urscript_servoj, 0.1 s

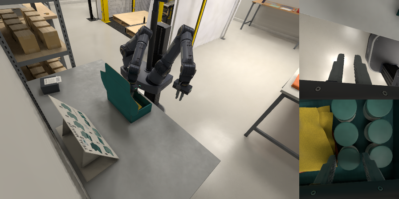R joints -79 65 -48 86 24 53 41, 411 146 51, 20 -4 -98, -17 -98 0, 47. L joints -4 -2 -42 95 -17 74 -35, 296 493 181, 0 0 -100, 1 -100 0, 18. Torso joints 425. Base. Camera 1066 757 885, -61 -39 -69, -61 78 10
servoj([-1.3841, 1.1298, -0.8392, 1.4947, 0.4190, 0.9262, 0.7176]) # right
rq_move(146) # right
servoj([-0.0652, -0.0293, -0.7364, 1.6652, -0.3035, 1.2849, -0.6123]) # left
rq_move(214) # left
set_torso([0.425])
set_base([0.000, 0.000, 0.0000])

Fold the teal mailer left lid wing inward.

servoj([-1.4030, 1.1024, -0.8527, 1.4853, 0.4026, 0.9653, 0.7305]) # right
set_base([0.000, 0.000, 0.0001])
